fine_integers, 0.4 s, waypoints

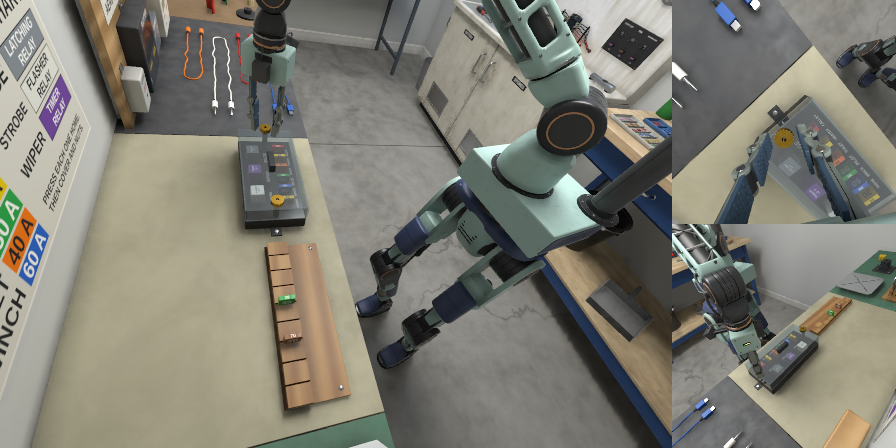R 528 -347 972, 0 0 -100, -80 60 0, 39. Base. Camera 722 289 1445, -40 -50 -77, -90 38 21
52826,-34721,97211,-14076,28022,21,3861,0,0,0

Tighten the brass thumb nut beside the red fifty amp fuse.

52791,-34746,97185,-23371,20930,52,3864,24,3,-1
